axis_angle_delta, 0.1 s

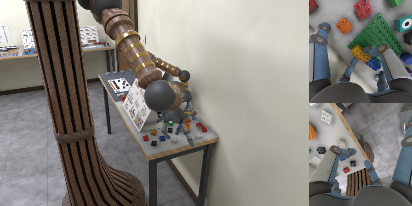R 398 -271 117, 0 0 -100, -96 -27 0, 41, tips 0 -31 179, 146 0 157, 0 30 179, -145 0 159. L 650 73 34, 0 0 -100, -97 -26 0, 24, tips 0 23 178, 116 0 177, 0 -21 177, -124 0 174. Base. Camera -112 -1226 864, 34 82 -45, 92 -38 0

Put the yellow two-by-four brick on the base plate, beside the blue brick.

right position: -0.2 0.0 0.1; rotation: -0.03 -1.00 -0.07 0.1; gripper: 4.2; thumb: 0.0 -0.1 0.0; index: 0.0 0.0 0.0; middle: 0.0 0.0 0.0; ring: -0.2 0.0 -0.1
left position: -0.1 0.0 0.4; rotation: 0.20 -0.97 0.11 0.4; gripper: 0.9; thumb: 0.0 -3.0 -1.9; index: 0.0 0.0 0.0; middle: 0.0 4.2 -3.1; ring: -0.5 0.0 -0.3
base: 0.0 0.0 0.0
